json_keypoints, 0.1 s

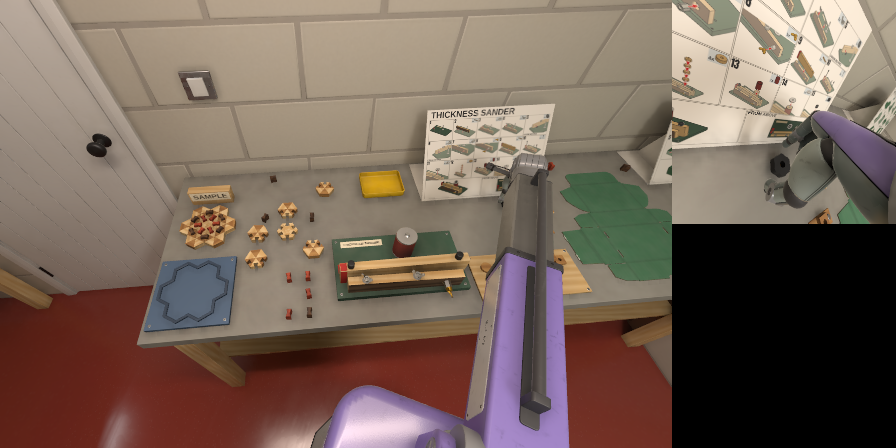R 874 -95 73, -1 -1 -100, 96 -28 -1, 30, tips 15 14 122, 15 81 123, 6 36 86, -8 31 78, -18 32 70. Base. Camera 27 196 828, 57 20 -80, 33 -94 0
{"arm": {"points": [874.9, -93.4, 192.7, 849.7, -88.0, 72.9, 897.6, -101.8, 72.5], "thumb": [14.7, 13.8, 121.8], "index": [15.0, 81.0, 123.1], "middle": [6.2, 36.3, 86.4], "ring": [-8.5, 31.3, 78.2], "little": [-17.9, 31.9, 70.1]}, "base": [0.0, 0.0, 0.000]}

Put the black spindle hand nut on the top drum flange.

{"arm": {"points": [889.3, -126.1, 169.8, 864.9, -119.8, 49.8, 912.6, -133.3, 49.7], "thumb": [14.8, 14.0, 121.8], "index": [15.0, 80.8, 122.4], "middle": [6.1, 36.3, 86.5], "ring": [-8.5, 31.2, 77.6], "little": [-17.7, 32.0, 70.7]}, "base": [0.1, 0.0, 0.000]}
